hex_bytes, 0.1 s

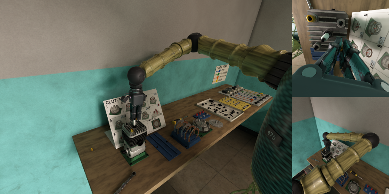R -40 411 638, -1 100 1, -39 -1 92, 8. Base. Camera 642, 2 41 91, 100 -4 0

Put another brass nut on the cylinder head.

7FD7FB801806806A69FEF800800800
